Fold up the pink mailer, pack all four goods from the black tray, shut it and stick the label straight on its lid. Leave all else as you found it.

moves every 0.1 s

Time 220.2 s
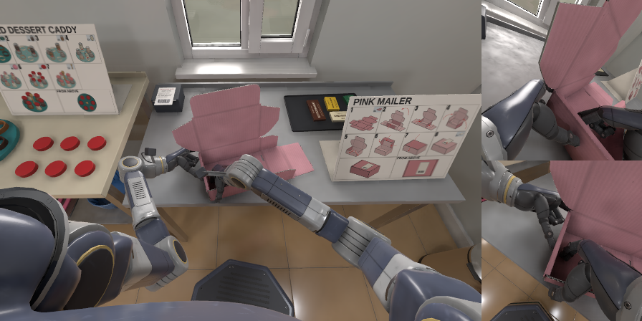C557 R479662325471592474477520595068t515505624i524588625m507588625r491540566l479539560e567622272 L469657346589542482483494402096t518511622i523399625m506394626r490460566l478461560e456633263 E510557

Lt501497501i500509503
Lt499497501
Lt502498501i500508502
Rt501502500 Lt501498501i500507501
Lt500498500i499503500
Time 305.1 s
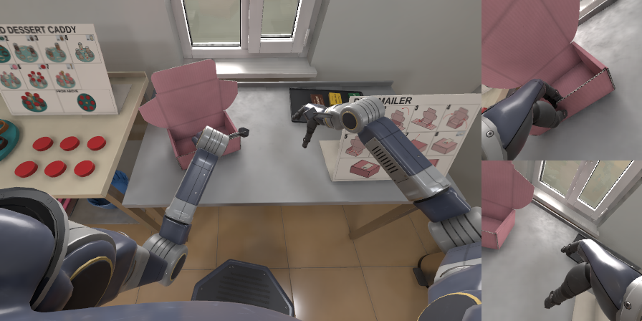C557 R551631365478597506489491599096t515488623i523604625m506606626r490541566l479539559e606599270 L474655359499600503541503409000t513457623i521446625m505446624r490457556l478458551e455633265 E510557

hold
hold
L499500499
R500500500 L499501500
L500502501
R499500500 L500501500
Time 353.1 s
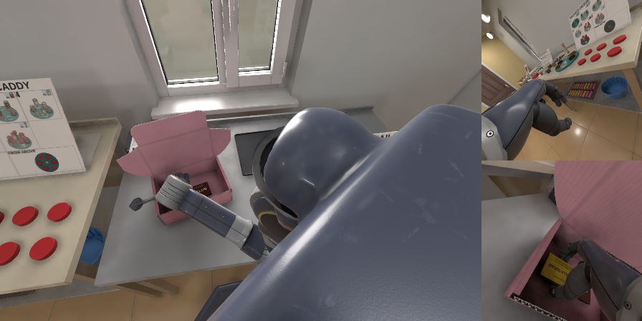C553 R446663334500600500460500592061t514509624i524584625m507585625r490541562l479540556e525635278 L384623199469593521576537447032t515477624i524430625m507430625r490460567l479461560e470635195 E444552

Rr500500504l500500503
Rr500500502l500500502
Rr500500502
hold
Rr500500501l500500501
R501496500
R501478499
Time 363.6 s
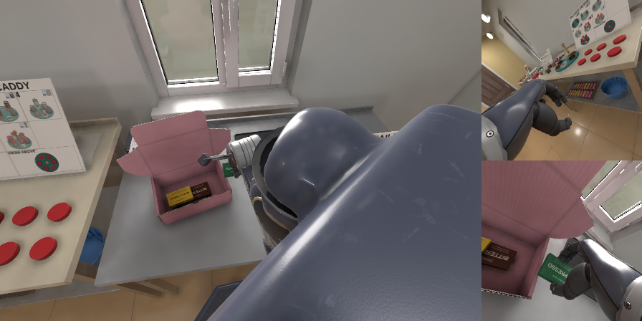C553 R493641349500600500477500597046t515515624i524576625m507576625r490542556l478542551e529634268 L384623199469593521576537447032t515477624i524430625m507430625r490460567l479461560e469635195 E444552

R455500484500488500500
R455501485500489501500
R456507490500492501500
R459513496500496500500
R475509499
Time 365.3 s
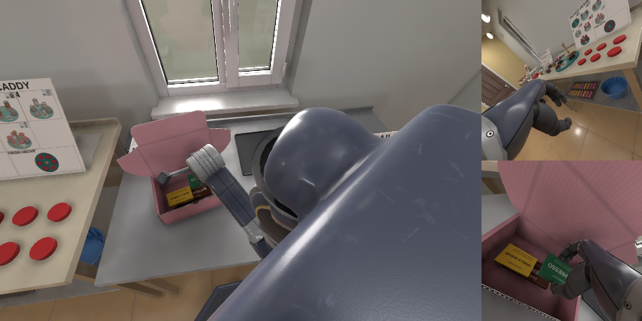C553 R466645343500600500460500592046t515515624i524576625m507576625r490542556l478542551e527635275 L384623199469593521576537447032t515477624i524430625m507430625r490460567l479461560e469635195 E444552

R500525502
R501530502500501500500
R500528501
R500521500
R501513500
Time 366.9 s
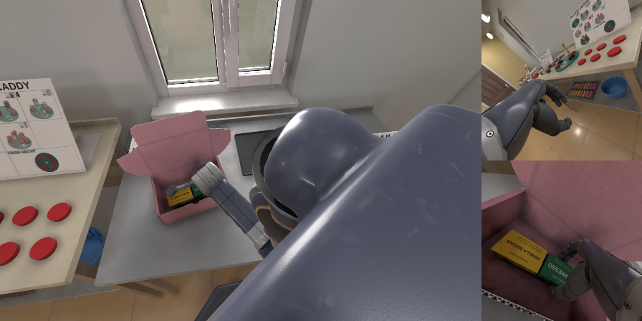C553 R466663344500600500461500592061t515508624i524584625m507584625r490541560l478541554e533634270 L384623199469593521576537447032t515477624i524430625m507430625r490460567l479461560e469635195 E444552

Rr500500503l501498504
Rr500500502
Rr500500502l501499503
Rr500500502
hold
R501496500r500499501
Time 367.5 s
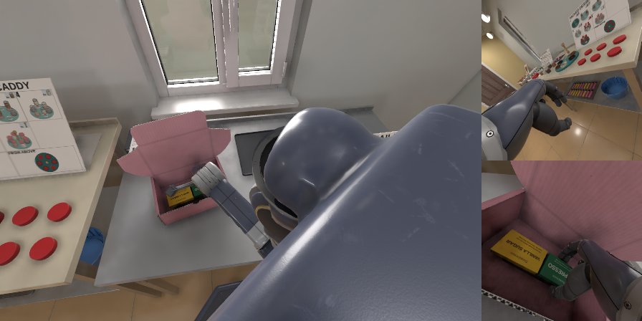C553 R466663344500600500461500592061t515509624i524584625m507584625r490541565l479539559e533634270 L384623199469593521576537447032t515477624i524430625m507430625r490460567l479461560e469635195 E444552

R501478499
R504460498t500496500i500505500m500505500
R511455495t500494500i500506500m500507500
R521460495i500505500
R532473502501501497500
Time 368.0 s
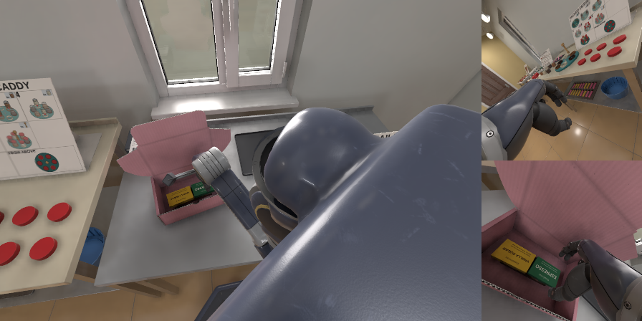C553 R471645343500600501461499592071t515504625i524590625m507590625r490540566l479539559e529635272 L384623199469593521576537447032t515477624i524430625m507430625r490460567l479461560e470635195 E444552

R541488510502501494500
R545497514502501493500
R545500516502502493500
R544501519502503494500
R543501522502503496500
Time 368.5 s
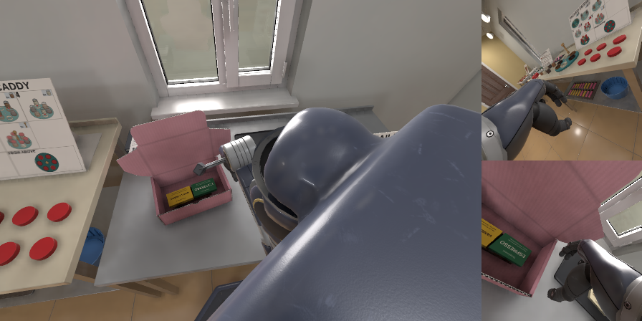C553 R495642351512599504464500593073t515503624i524590626m507591625r490540566l479539559e529634268 L384623199469593521576537447032t515477624i524430625m507430625r490460567l479461560e469635195 E444552

R541501525501504498500
R540502527500505500500
R540502529500505500500
R540502529500504500500
R540503527501504500500
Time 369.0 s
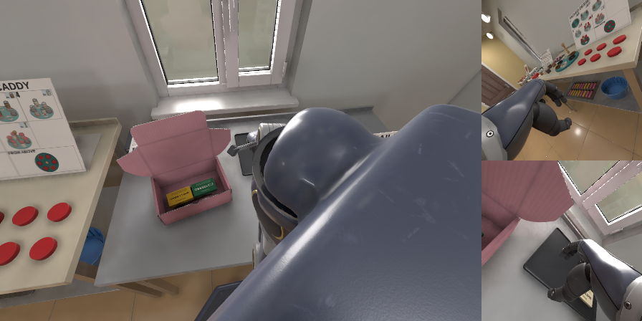C553 R517643366513599503471501596073t515503624i524590626m507591625r490540566l479539559e518636278 L384623199469593521576537447032t515477624i524430625m507430625r490460567l479461560e469635195 E444552

R541504526501504499500
R542505524500504499500
R542507523500504500500
R542509522501504500500
R543509522501504499500
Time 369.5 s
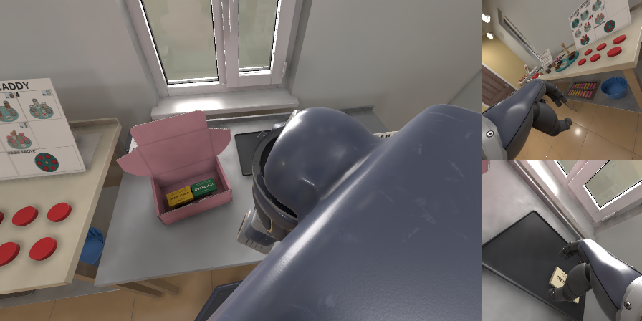C553 R540647380513599503479500598073t515503624i524590626m507591625r490540566l479539559e512634295 L384623199469593521576537447032t515477624i524430625m507430625r490460567l479461560e469635195 E444552

R543509521500503499500
R540508520500503499500
R524504512
R507501503
hold
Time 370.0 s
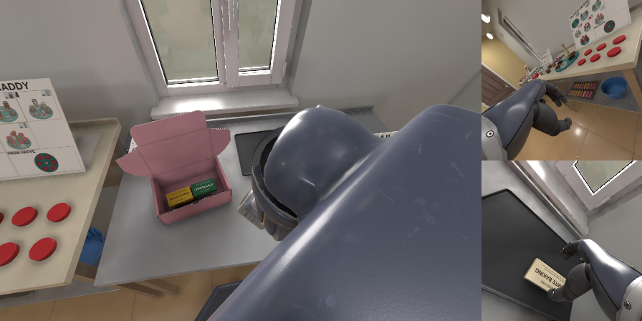C553 R556651389514599502483501598073t515503624i524590626m507591625r490540566l479539559e513630308 L384623199469593521576537447032t515477624i524430625m507430625r490460567l479461560e469635195 E444552

R499499498501500500500
hold
hold
hold
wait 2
R500499498
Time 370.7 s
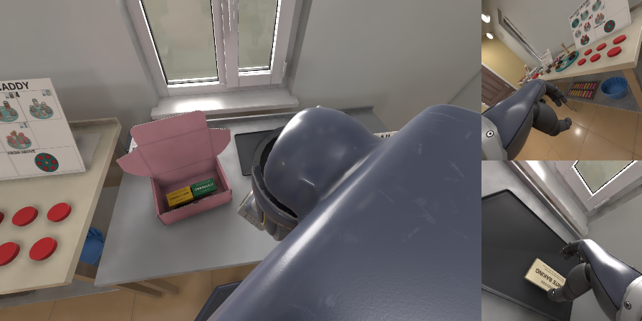C553 R555651389514599502483500598073t515503624i524590626m507591625r490540566l479539559e513630308 L384623199469593521576537447032t515477624i524430625m507430625r490460567l479461560e469635195 E444552

hold
R500499499
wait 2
R501519498500501500500
R502536497
R502530497500501500500
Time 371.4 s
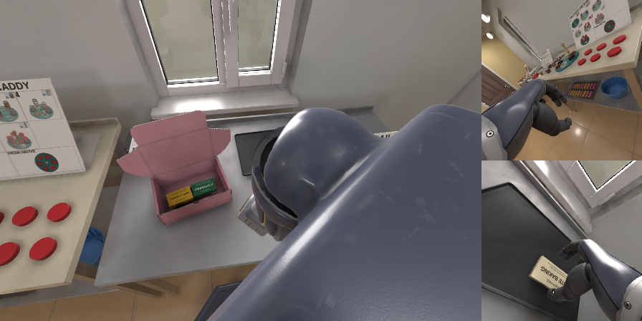C553 R556659388514599502483500599073t515503624i524590625m507591625r490540566l479539559e513632304 L384623199469593521576537447032t515477624i524430625m507430625r490460567l479461560e469635195 E444552

R501517498
R500511499
R501509499
R501506498
hold
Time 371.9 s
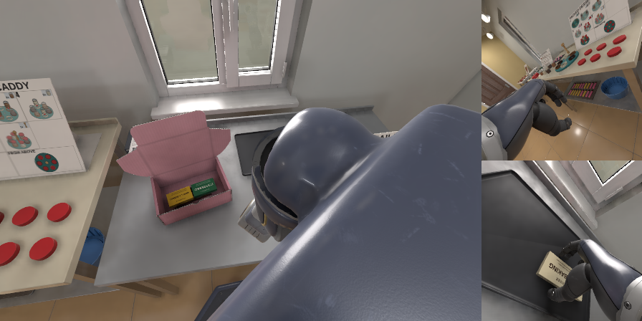C553 R556665388514599502484500599073t515503624i524590625m507591625r490540566l479539559e513632301 L384623199469593521576537447032t515477624i524430625m507430625r490460567l479461560e469635195 E444552

hold
Rt500504500i500496500m500496500
Rt500512500i500488500m500488500
Rm500488500
Rt500511500i500488500m500488500
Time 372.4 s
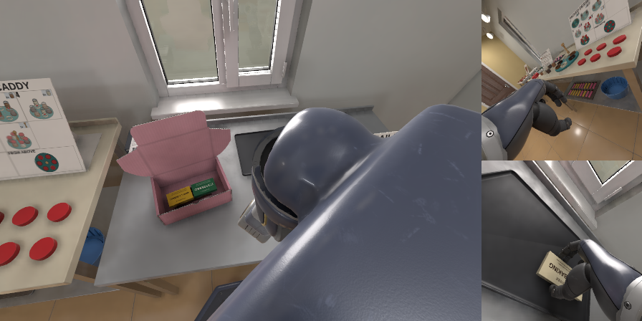C553 R556665388514599502484500599055t515512625i524583625m507581625r490540566l479539559e513633301 L384623199469593521576537447032t515477624i524430625m507430625r490460567l479461560e469635195 E444552

Rt500499500i500488500m500490500
Rt500505500i499499500m500497499
Rt501515498i499498499m499496498r500500497l500501498
Rt502524496i499497499m499495497l501500497
Rt502521497i500494500m499492498r500500497l501500497
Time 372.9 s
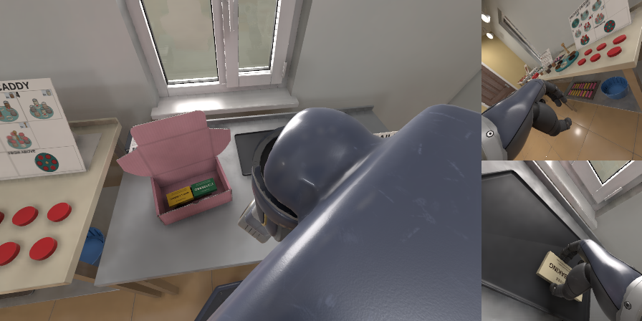C553 R556665388514599502484500599050t515514624i523580625m506579625r490540564l479539557e513633301 L384623199469593521576537447032t515477624i524430625m507430625r490460567l479461560e469635195 E444552

R500500500t501521496i499489499m500487497r500500497l501500497
Rt501520497r500500497
Rr500500497l500500498
Ri500490499r500500497l500500498
R500497499
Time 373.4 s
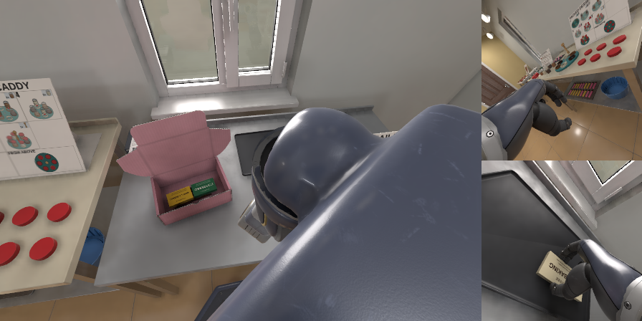C553 R556665388514599502484500599050t515514624i524579625m506578625r490540559l479539553e513633301 L384623199469593521576537447032t515477624i524430625m507430625r490460567l479461560e469635195 E444552

R499479499
R496461498t500521496m500489498r500501498l500501499
R484461490500499500500
R470470483500497500500
R462479479500496500500m499488497r499501499l500501499
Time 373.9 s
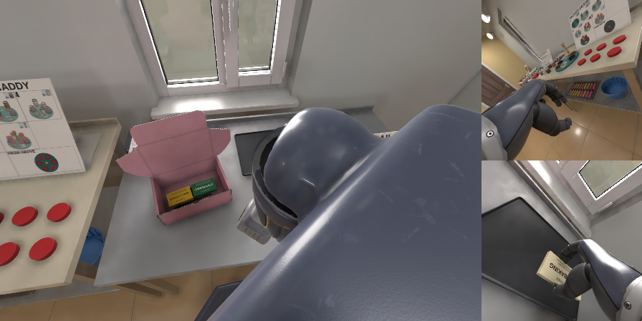C553 R546649383514599503481500598050t514514624i524579625m507579626r490541557l479540552e512633300 L384623199469593521576537447032t515477624i524430625m507430625r490460567l479461560e469635195 E444552

R459485477500496500500
R458488477500497500500
R458489476500497501500t502521497r500502499l500501500
R458491475500496501500
R460494473499495500500
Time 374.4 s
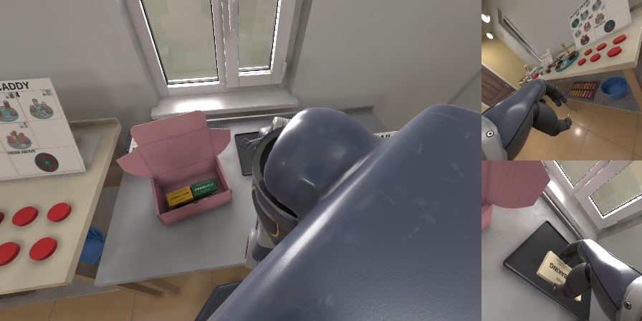C553 R523643370514599504474500597050t515514624i524579625m506579626r490543556l478542551e516635282 L384623199469593521576537447032t515477624i524430625m507430625r490460567l479461560e469635195 E444552

R460496472499495500500
R461497472500496501500
R461497471500495501500
R461497471500495501500
R460498473500496500500
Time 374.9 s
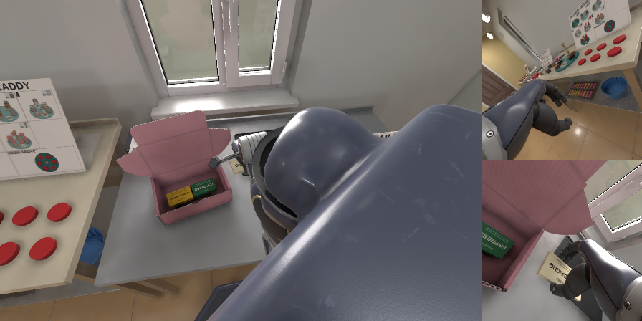C553 R500642354513599505466500594050t515514624i524579625m506579626r490543556l478542551e527634269 L384623199469593521576537447032t515477624i524430625m507430625r490460567l479461560e469635195 E444552

R458499476500497500500
R456499479499497501500
R455499482
R455499483500499500500
R455500482500499500500
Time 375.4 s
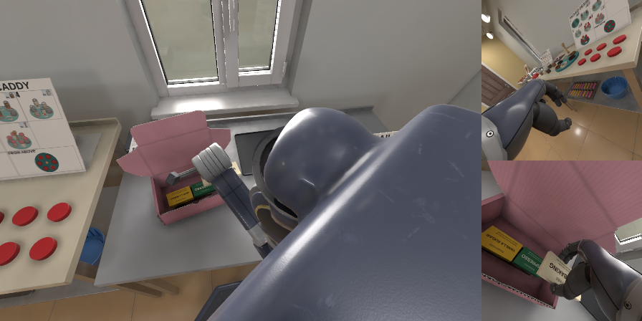C553 R475642343513599505462500593050t515514624i524579625m506579626r490543556l478542551e528635273 L384623199469593521576537447032t515477624i524430625m507430625r490460567l479461560e469635195 E444552

R455500482500498500500
R455501484
R456507490499499501500
R459512496
R476508499
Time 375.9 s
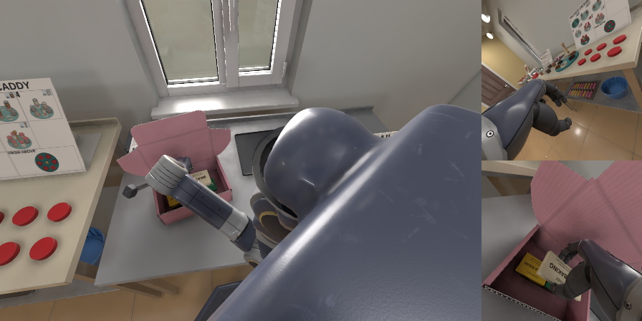C553 R451646337513599505461501592050t515514624i524579625m506579626r490543556l478542551e517636282 L384623199469593521576537447032t515477624i524430625m507430625r490460567l479461560e470635195 E444552

R493502500
hold
hold
hold
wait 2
R502499500
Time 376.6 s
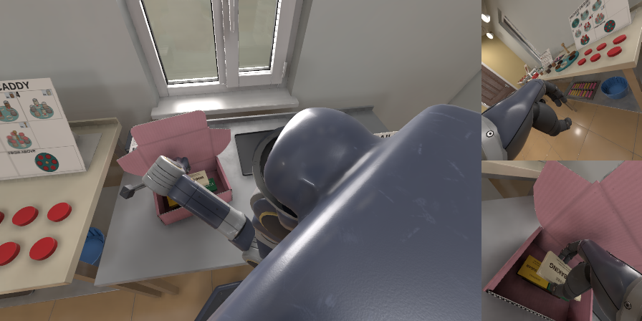C553 R451646337512599505461500592050t515514624i524579625m506579626r490543556l478542551e516635283 L384623199469593521576537447032t515477624i524430625m507430625r490460567l479461560e470635195 E444552

hold
hold
hold
R501517499501500499500
R501532498
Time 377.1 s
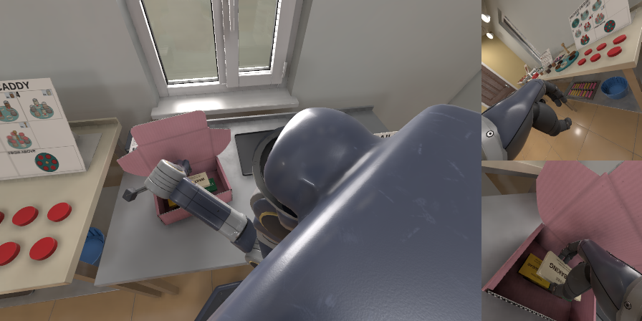C553 R451651337513599506461500592050t515514624i524579625m506579626r490543556l478542551e518636282 L384623199469593521576537447032t515477624i524430625m507430625r490460567l479461560e470635195 E444552

R501526498
R501514499
R501510500
R501509500t500516498i499493499m500491498
R501505500t500505500i500498500m500497500
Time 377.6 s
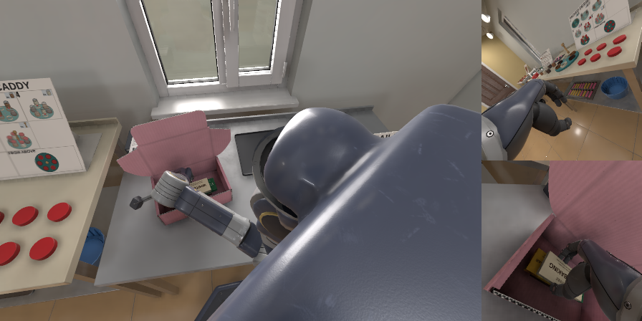C553 R451659337513599506461500592050t515514625i524579625m506579626r490543556l478542551e522636280 L384623199469593521576537447032t515477624i524430625m507430625r490460567l479461560e470635195 E444552

Rt500499500i500501500m500501500
Rt500498500i500502500m500502500
Rt500497500i500503500m500503500
Rt500496500i500504500m500504500
Rt500495500i500505500m500506500r500498503l501498502
Rt500497500m500504500l501498503
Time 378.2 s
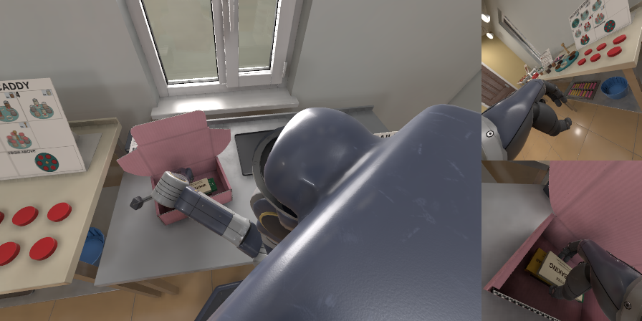C553 R451659337513599506461500592063t515508625i524585625m507585626r490542558l478540552e523636280 L384623199469593521576537447032t515477624i524430625m507430625r490460567l479461560e470635195 E444552

Rr500498506l501498506
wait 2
Rr500500502l500500502
Rr500500502l500500502
Rr500500502
Rr500500502
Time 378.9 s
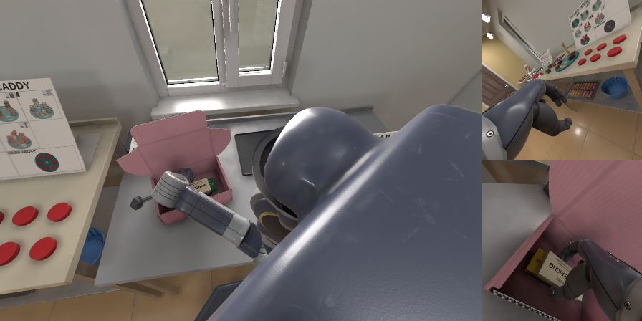C553 R451659337513599506461500592064t515507625i524586625m507586626r490541565l479539559e523636280 L384623199469593521576537447032t515477624i524430625m507430625r490460567l479461560e470635195 E444552

R501496499499500502500
R503481499497500508500
R508465498495500512500
R518461497496500509500
R528466499
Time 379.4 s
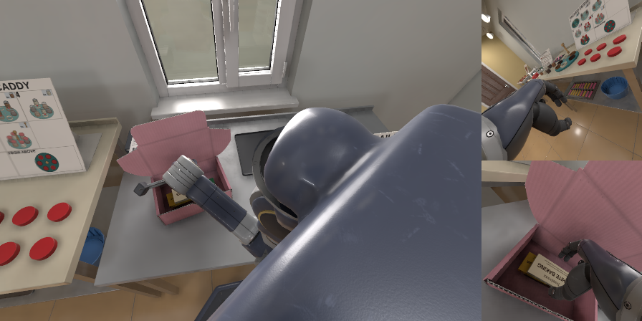C553 R456645336500600500461500592064t515507625i524586625m507586626r490541566l479539559e524635278 L384623199469593521576537447032t515477624i524430625m507430625r490460567l479461560e470635195 E444552

R537479505500501500500
R544492513500502500500
R547497516500503500500
R547499517500503500500
R546499517500503500500
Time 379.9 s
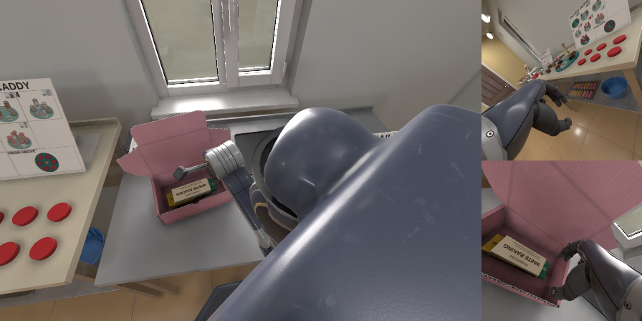C553 R480641344499600500465500594064t515507625i524586625m507586626r490541566l479539559e530634270 L384623199469593521576537447032t515477624i524430625m507430625r490460567l479461560e469635195 E444552

R546499517500503499500
R546499517500502499500
R545500518500502501500
R541501519501503505500
R536502521503505509500
